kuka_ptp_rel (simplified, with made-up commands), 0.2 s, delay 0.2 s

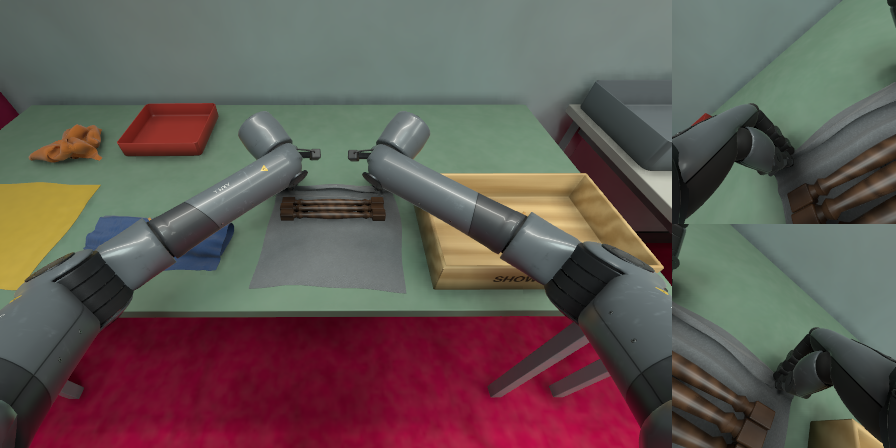R joints 53 33 -53 80 32 -68 54, 711 -102 28, -1 0 -100, 100 0 -1, 0, tips 15 41 124, 24 49 124, 6 49 125, -13 47 121. L joints 50 32 -49 80 30 -69 52, 714 110 28, 0 -1 -100, -100 -2 0, 0, tips 16 -39 125, 24 -52 125, 6 -50 125, -13 -48 121. Torso joints 584. Base. Head 0 49. Camera 129 0 537, 66 0 -75, 0 -100 0

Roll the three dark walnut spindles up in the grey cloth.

R: PTP_REL {A1 -0.68, A2 0.61, A3 0.06, A4 1.60, A5 -1.18, A6 0.05, A7 0.85}
L: PTP_REL {A1 -0.48, A2 0.42, A3 0.13, A4 1.28, A5 -0.60, A6 -0.27, A7 0.50}
L: GRIP(0.4)
